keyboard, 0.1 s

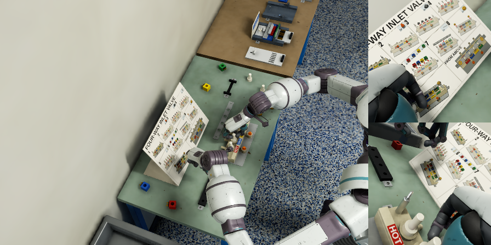R 129 1700 1100, -6 100 2, -97 -5 -22, 2, tips 25 40 133, 27 71 136, 9 55 81. L -44 1639 902, -1 100 0, 73 0 -69, 27, tips 24 -25 133, 25 -92 135, 8 -54 93. Base. Camera 1772, -6 82 58, 100 7 0

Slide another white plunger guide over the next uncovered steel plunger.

R> f1 x2
